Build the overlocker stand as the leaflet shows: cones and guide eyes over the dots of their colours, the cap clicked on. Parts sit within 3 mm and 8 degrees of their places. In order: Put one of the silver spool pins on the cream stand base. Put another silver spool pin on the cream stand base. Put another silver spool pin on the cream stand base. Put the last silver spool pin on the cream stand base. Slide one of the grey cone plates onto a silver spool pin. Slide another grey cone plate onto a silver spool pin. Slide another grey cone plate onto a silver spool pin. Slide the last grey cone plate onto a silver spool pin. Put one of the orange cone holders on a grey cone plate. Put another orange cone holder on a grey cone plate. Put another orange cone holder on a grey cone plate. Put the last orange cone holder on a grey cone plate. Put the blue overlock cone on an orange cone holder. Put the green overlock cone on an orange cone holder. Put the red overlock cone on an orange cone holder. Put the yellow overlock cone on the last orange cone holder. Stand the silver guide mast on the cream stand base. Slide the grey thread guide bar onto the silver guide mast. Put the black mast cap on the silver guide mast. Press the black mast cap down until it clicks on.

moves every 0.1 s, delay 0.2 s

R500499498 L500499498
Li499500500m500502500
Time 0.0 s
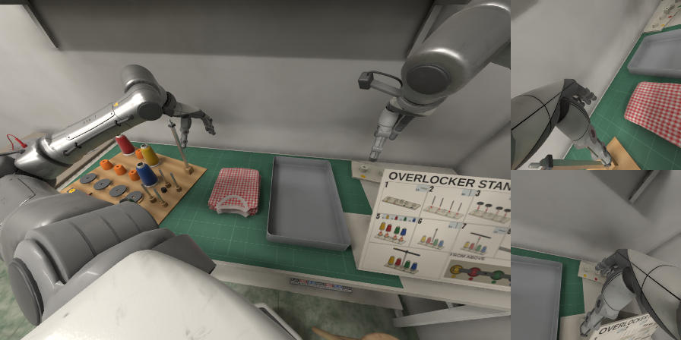C545 R579567337500600500562500578104t509490633i525612635m507613635r489613631e626529257 L449591378500600500438500422104t509510633i525388635m507387635r489387631e371571305

Li497500500m499521498r499511501
Li494500500m498547484r499545493
Li493500500m500558458r500563468
Lm501542454r501554444
Li497500500m502518467r502525450
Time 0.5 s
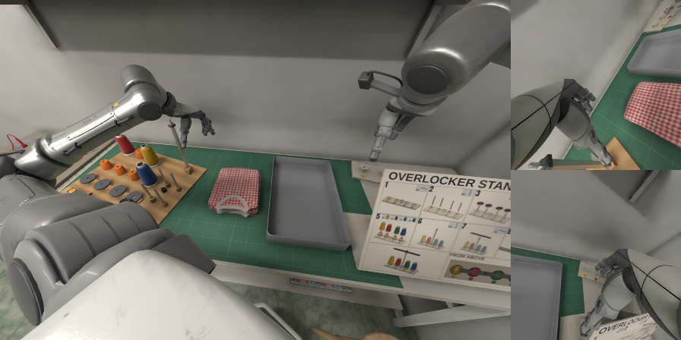C545 R579567337500600500562500578104t509490633i525612635m507613635r489613631e626529257 L449591378500600500438500422083t509510633i519388634m505435618r487432623e371571305

hold
Lm500501493
Lt500498501i500503501m500500495r500500497
R500496495 L502496500t501494501i500507501
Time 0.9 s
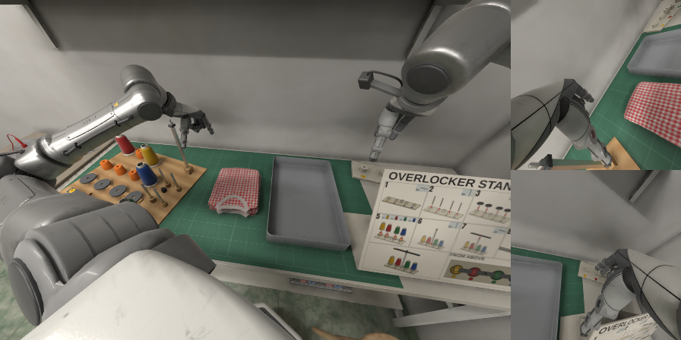C545 R579567337500600500562500578104t509490633i525612635m507613635r489613631e626529257 L449591378500600500438500422073t509510633i516388634m507453584r489457573e371571305

R500490490 L506492501t501491501i500510501
R501487480500504500500 L508491502500502500500t502490500i500510500
R501487469500510500500e502478488 L509494502500505500500t501493500i500510500
R500489461500514500500e501465482 L510498503501509500500i500510500
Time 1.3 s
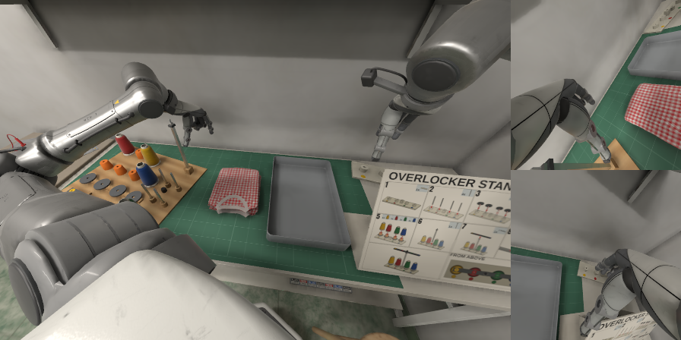C545 R579564333500600500564500577104t509490633i525612635m507613635r489613631e626527255 L451589379500600499437500422060t510502635i516399636m507453580r489457571e371569307

R500489456500517500500e498457478 L511499503501511500500t501498499i500511500
R500492453500518500500e495453475 L511501503500511500500t501494500i500511500
R500493452499518500500e491452474 L511502503500509500500t502491500i500511500
R500494452499518500500e488453473 L509505503500505500500t502490500i500511500
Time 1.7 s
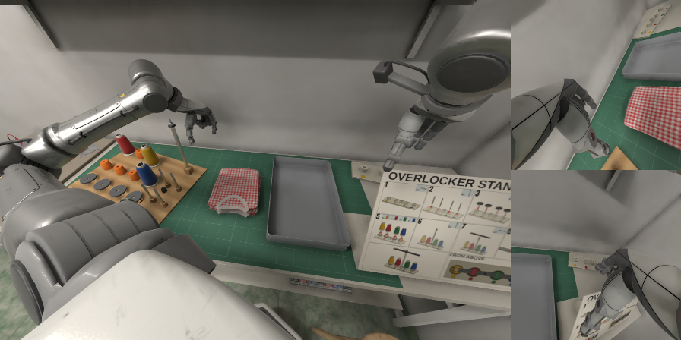C545 R579561317500600501579499561104t509490633i525612635m507613635r489613631e626511246 L456589381500600500427500432047t511496634i516412636m507453580r489457571e373567311

R501495452499519500500e488460475 L507510502t502490500i500511500
R501496452499519500500e488466476 L505509500t502490500
R501496452499519500500e487468475 Lt502491500i500506500
R500496452499518500500e489473476 Lt502492500i500504500
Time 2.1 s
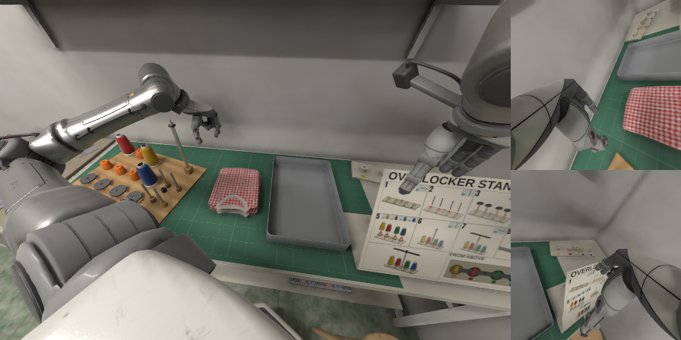C545 R579559298500600501592499538104t509490633i525612635m507613635r489613631e622494234 L459593382499600499424499435028t513484634i517425636m507453580r489457571e374566313

R500496452499518501500e491478477 Lt502491500
R501497452498518501500e489478476 Lt501494500
R501497452498519500500e492482477 Lt500492498i501511497m500500499r500499499
R500498455499518500500e496489481 Lt500500501i499501500m500499500r500499500
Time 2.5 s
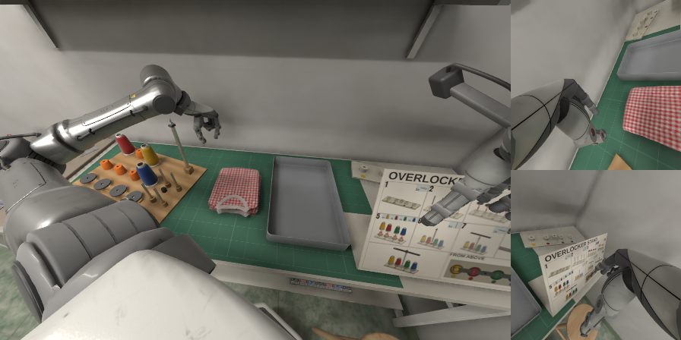C545 R579558278500600501599500513104t509490633i525612635m507613635r489613631e618483223 L459593382500600499424499435016t515473634i517428636m507453580r489457571e374566313

R500500459499516500500 L500499499t500498500
R501504468499511500500 Lt500494499i500503499m500500499r501500500
R501510478 Lt500498500i500498500m500501500
R500510487499502500500
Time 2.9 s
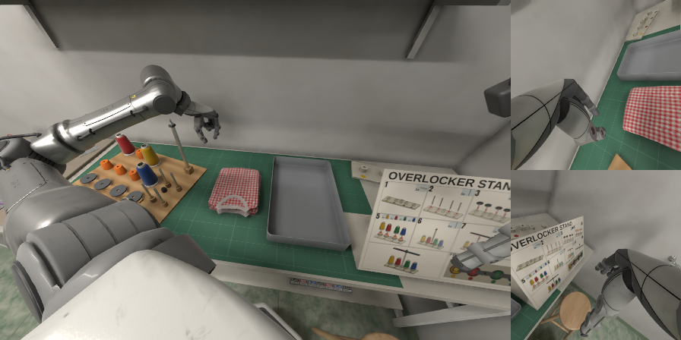C545 R579558262500600501600500492104t509490633i525612635m507613635r489613631e618480216 L459593383500600500424500435011t515470634i516432635m507453580r489456571e374566313

Lm500500501
Lr499500501
hold
hold
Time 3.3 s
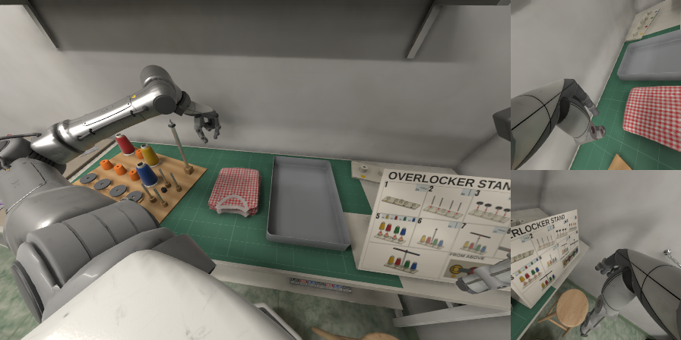C545 R579560259500600500599500490104t509490633i525612635m507613635r489613631e618481216 L459593383500600500424499435012t515470634i517430635m507453580r489456571e374566313

hold
hold
R501499497 L500498497
hold
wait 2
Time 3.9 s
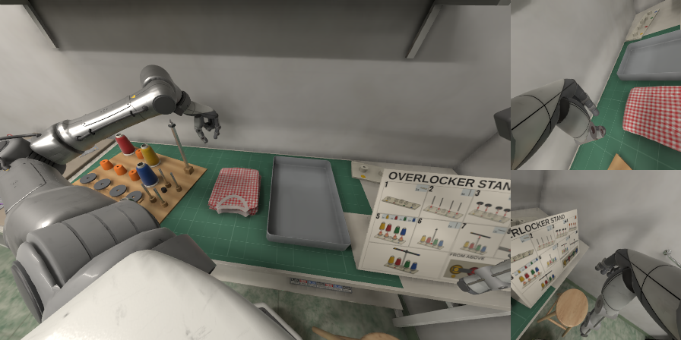C545 R579560259500600500599500490104t509490633i525612635m507613635r489613631e618481216 L459593382500600500424499435012t515470634i517430635m507453580r489456572e374566313

hold
B499499501
B492496506
B479490514
B465483522
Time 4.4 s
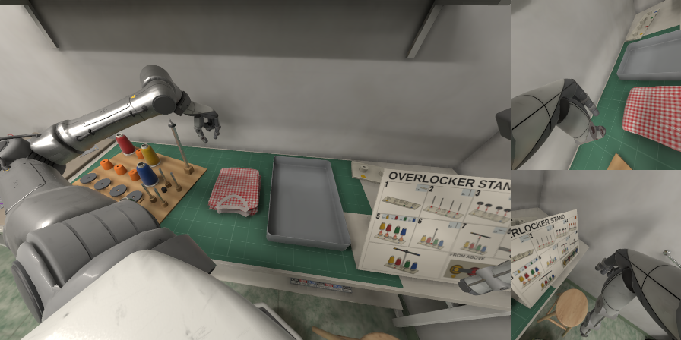C545 R579560259500600500599500490104t509490633i525612635m507613635r489613631e618481215 L459593382500600499424499435012t515470634i517430635m507453580r489456572e374566312

B454477529
L499496494 B448473533
B447473535
B451475533
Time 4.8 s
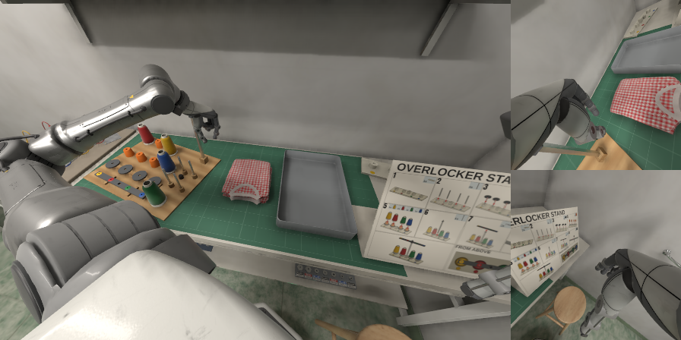C545 R579560258500600500599500490104t509490633i525612635m507613635r489613631e619481215 L459592381500600500424500435012t515470634i517430635m507453580r489456572e374566312

B458479528
B470484520
B484492511
hold
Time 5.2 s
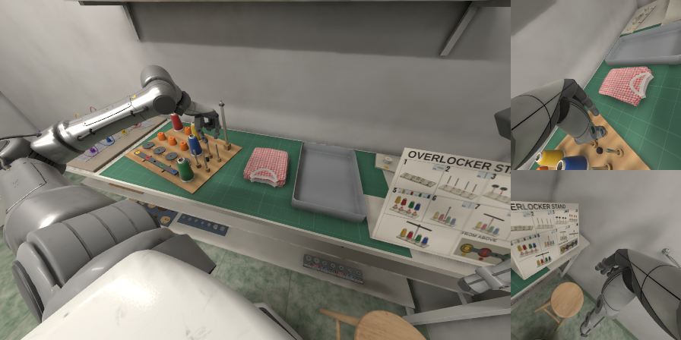C545 R580560260500600500599500490104t509490633i525612635m507613635r489613631e619481217 L459592383500600500424500435012t515470634i517430635m507453580r489456572e375566314

hold
hold
hold
hold
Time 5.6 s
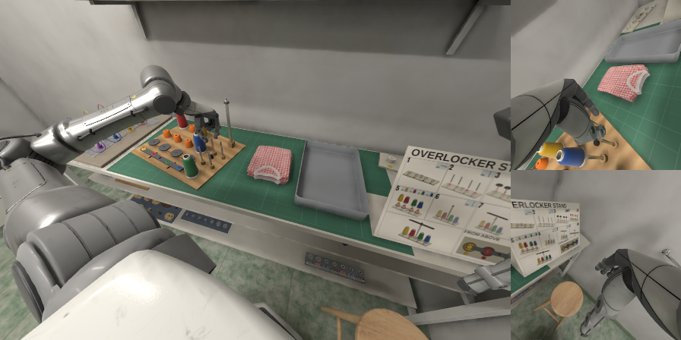C545 R580560259500600500599500490104t509490633i525612635m507613635r489613631e618481215 L459593382500600499424499435012t515470634i517430635m507453580r489456572e374566312

hold
hold
hold
hold
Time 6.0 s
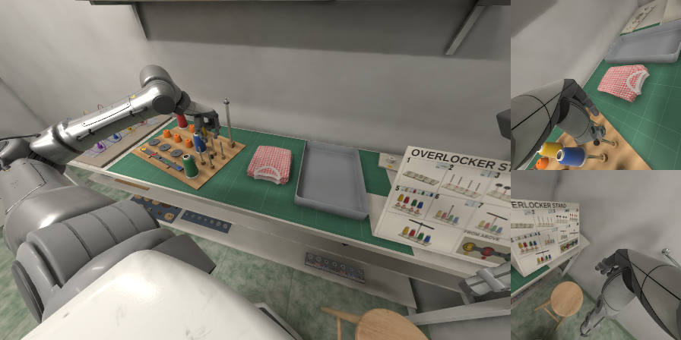C545 R579560259500600500599500490104t509490633i525612635m507613635r489613631e618481216 L459592382500600500424500435012t515470634i517430635m507453580r489456572e374566313

hold
L496496501
L493494504500501500500
L492496505501505499500
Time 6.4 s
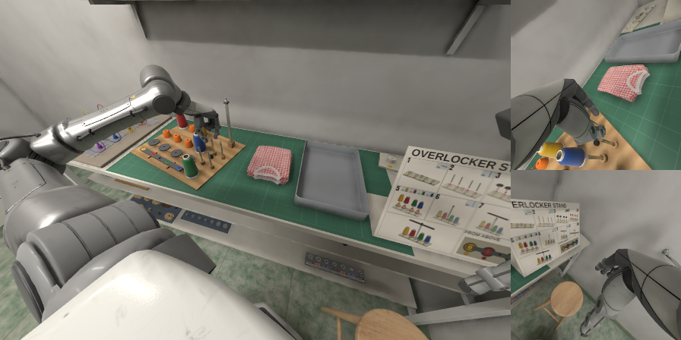C545 R579560259500600500599500490104t509490633i525612635m507613635r489613631e618481216 L458592383500600500424499435012t515470634i517430635m507453580r489456572e374566313

L493499505501510499500
L492502506502514498500
L490504507502515498500
L490507506501514498500
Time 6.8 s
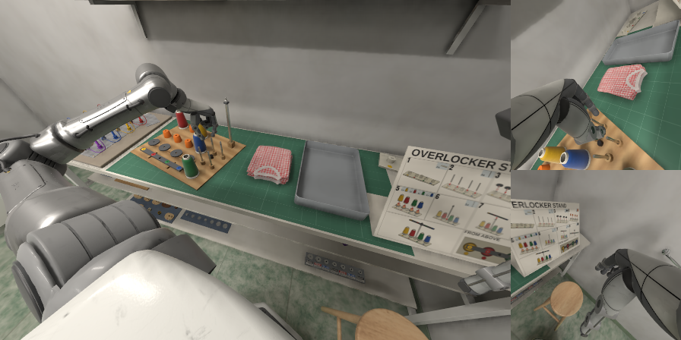C545 R579560259500600500599500490104t509490633i525612635m507613635r489613631e618481216 L455592385501600501416502445012t515470634i517430635m507453580r489456572e374568313

L492510505501512498500
L493518504501507499500
L493526504
L495528502
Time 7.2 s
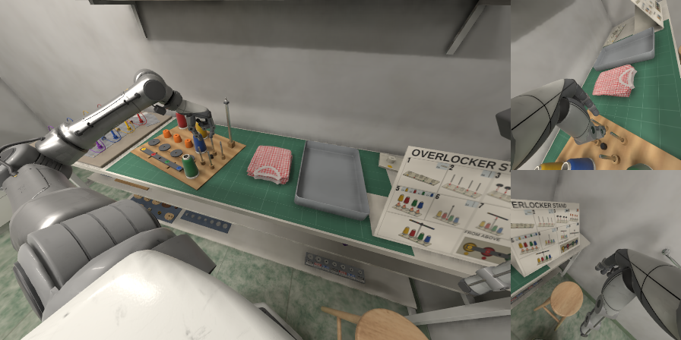C545 R579560259500600500599500490104t509490633i525612635m507613635r489613631e618481216 L452597388504600502408505460012t515470634i517430635m507453580r489456572e375572313

L498525500
L500516499
L500506499
hold
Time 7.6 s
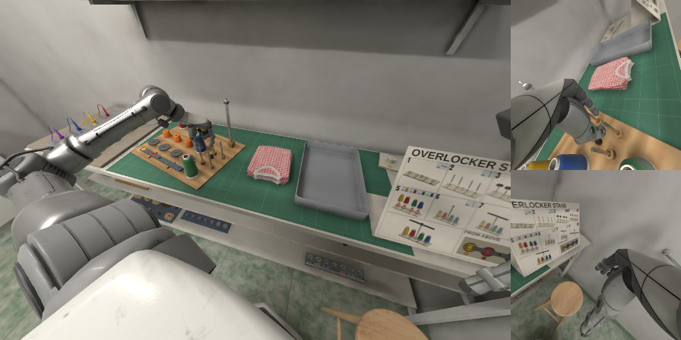C545 R580560259500600500599500490104t509490633i525612635m507613635r489613631e619481216 L451608389504600502408505460012t515470634i517430635m507453580r489456572e375576311

hold
hold
L500504498
L500510498
L500516498
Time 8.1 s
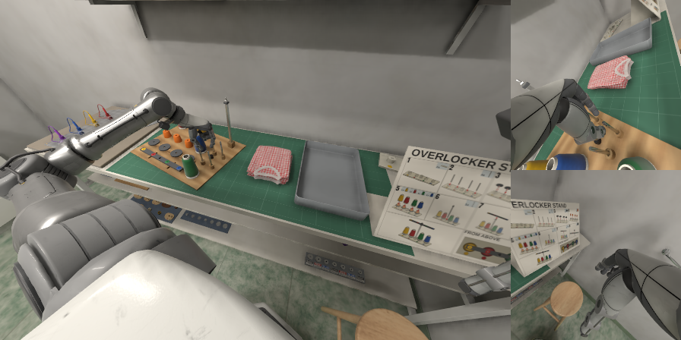C545 R579560259500600500599500490104t509490633i525612635m507613635r489613631e618481216 L450608389504600502408505460012t515470634i517430635m507453580r489456572e375577311

L500518498e500504498
L500517498
L500513498
L500506499
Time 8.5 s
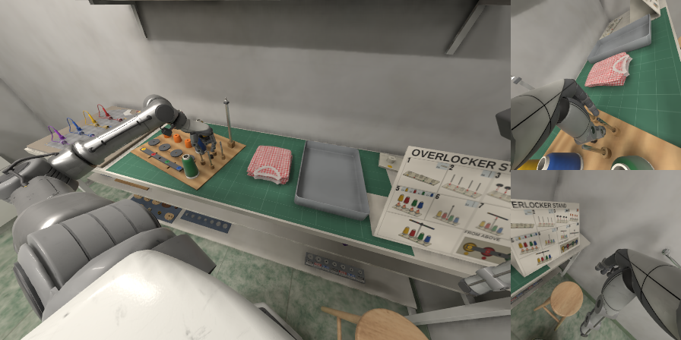C545 R579560259500600500599500490104t509490633i525612635m507613635r489613631e618481216 L450615389504600502408504460012t515470634i517430635m507453580r489456572e375579310

hold
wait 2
L501499498t501496500i500503500
Lt501494500i500504500
Li500505500
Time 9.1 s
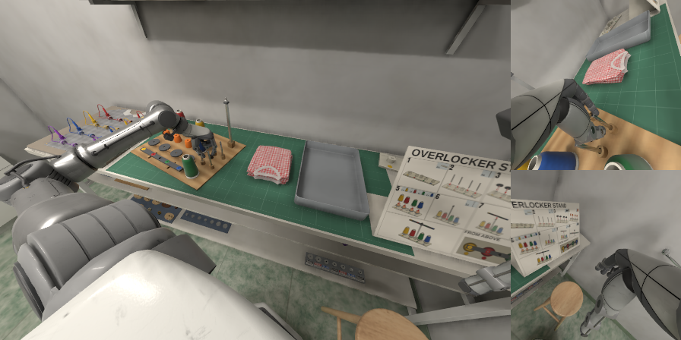C545 R579560259500600500599500490104t509490633i525612635m507613635r489613631e618481216 L450618389504600502408505460012t515470634i517430635m507453580r489456572e375580309

Lt501495500i500505500
Lt501496500i501505500
Lt501496500i501505500
Lt501496500i501505500
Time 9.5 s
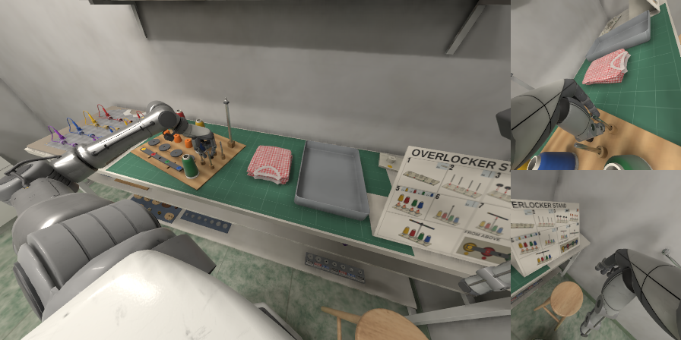C545 R579560259500600500599500490104t509490633i525612635m507613635r489613631e618481216 L451618389504600502408505460003t516463634i517435636m507453580r489456572e375580309

Lt500496500i500505500
Lt500498499i500502499
L500499499t501494498i501506498m500500498r500500498
Lt501491497i502508497m500500496r500500497
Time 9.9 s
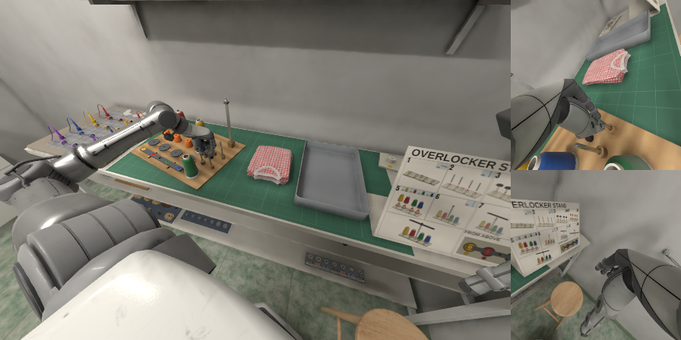C545 R579560259500600500599500490104t509490633i525612635m507613635r489613631e618481216 L451618389504600502408505460000t517460635i517439636m507453580r489456572e375580309

Lt500492497i501508497r500500497
Lt501491497i501509497m500500497r500500497
Lt501492497m500500497r500500497
Lt500491497m500500497r500500497
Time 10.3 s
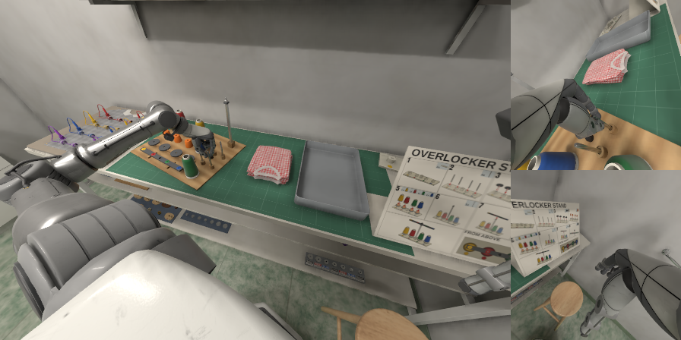C545 R579560259500600500599500490104t509490633i525612635m507613635r489613631e618481216 L451618389504600502408505460000t517460634i518440635m507453577r489456569e375580309

Lt500491497m500500497r500499497
Lt500491498m500500497r500499497
hold
Lt500491497m500500497r500499497
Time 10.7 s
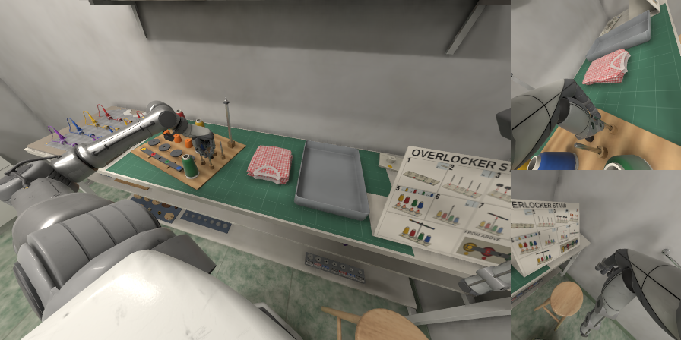C545 R579560259500600500599500490104t509490633i525612635m507613635r489613631e618481216 L451618389504600502408505460000t517460634i517440635m507453573r489456565e375580309

Lt500491497m500500497r500499497
hold
Lt500492497m500499498r500499498
Lt500492497m500499498r500499499
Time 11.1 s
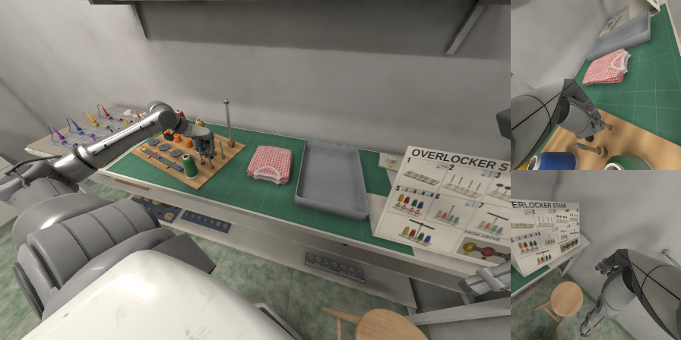C545 R579560259500600500599500490104t509490633i525612635m507613635r489613631e618481216 L451618389504600502408505460000t517459634i517440636m507453570r489454561e375580309

L500494499t500491497
L500486499t500491497
L503478500t500491497
L507472502t500491497
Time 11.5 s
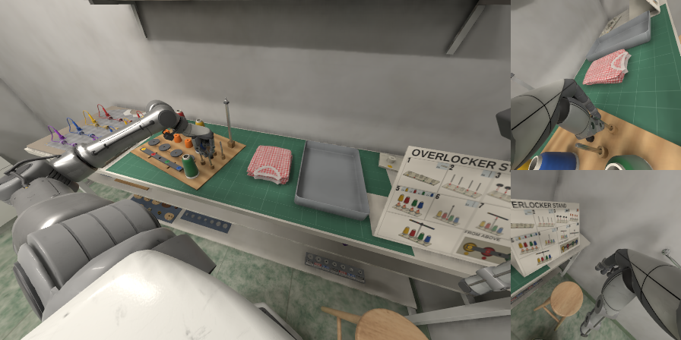C545 R579560259500600500599500490104t509490633i525612635m507613635r489613631e618481216 L451616389504600502408505460000t517460634i517440635m507451568r489453560e375579310

L516469507500499500500t500491498
L528470514499497500500t500491498
L537472520500495500500t500491497
L542475522500494500500t500491497
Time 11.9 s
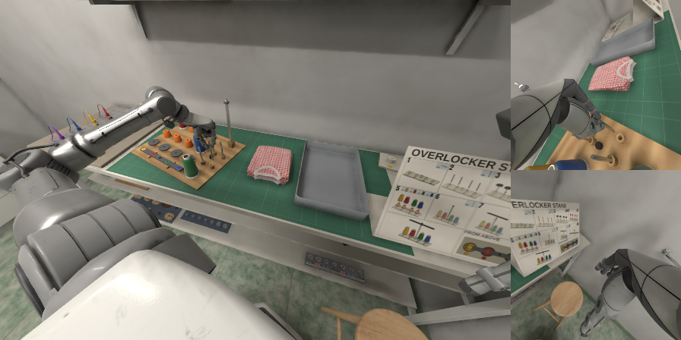C545 R580560259500600500599500490104t509490633i525612635m507613635r489613631e619481216 L457605393504600501409504458000t517460634i517440635m507451568r489453560e378572317

L544477523501494500500t500491497
L544477523501494500500t500492497
L542480521501494499500t500492497
L538484519501494499500t500492497
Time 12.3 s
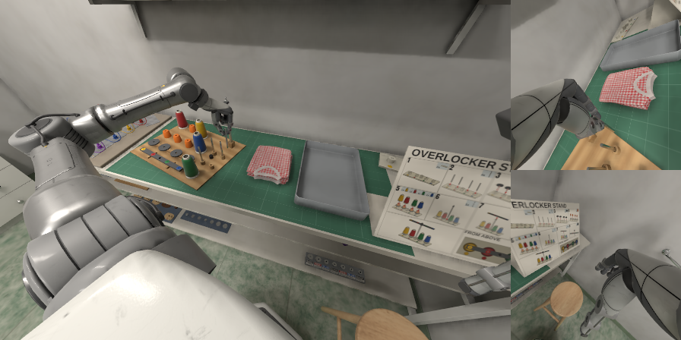C545 R579560259500600500599500490104t509490633i525612635m507613635r489613631e618481216 L475595403503600501413503451000t517459634i517440636m507451568r489453560e387559332

L531492515501496499500t500491498
L522500510t500491498
L512505505t500491498
Lt500491497
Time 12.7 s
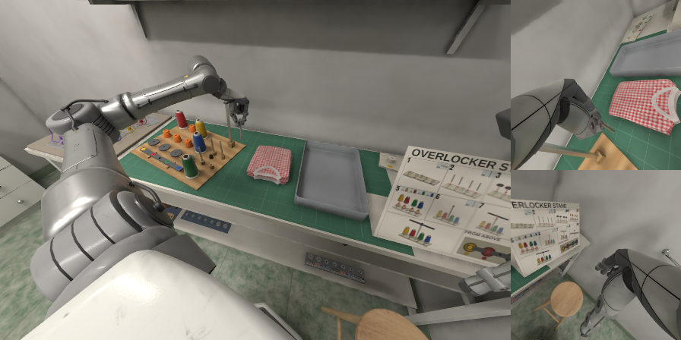C545 R579560259500600500599500490104t509490633i525612635m507613635r489613631e618481215 L487592410503600501416503446000t517460634i517440636m507451568r489453560e397560341

Lt500491497
Lt500491497
Lt500492497
Lt500492497 B500500498
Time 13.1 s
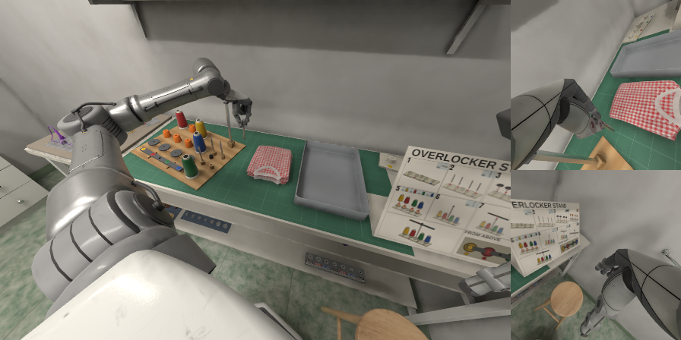C545 R579560259500600500599500490104t509490633i525612635m507613635r489613631e618481215 L488593410503600502416504446000t517459634i517440636m507451568r489453560e398561342

Lt500492497 B502502492
Lt500491497 B504505482
Lt500491498 B506507472
Lt500491498 B507509463
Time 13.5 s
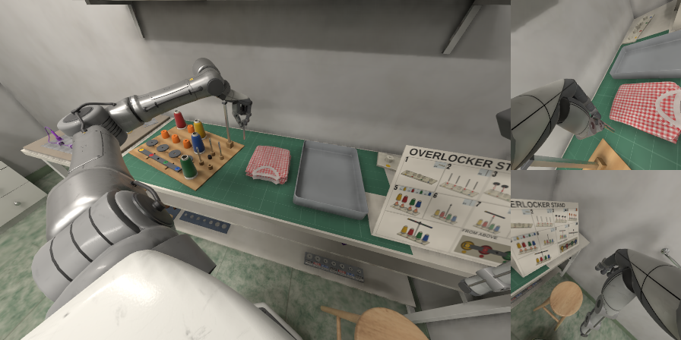C545 R579560259500600500599500490104t509490633i525612635m507613635r489613631e618481216 L488593410504600502416504446000t517460634i517440636m507451568r489453560e398561343

Lt500491497 B509511455
Lt500491497 B511513446
Lt500491497 B513515439
Lt500492497 B515516432
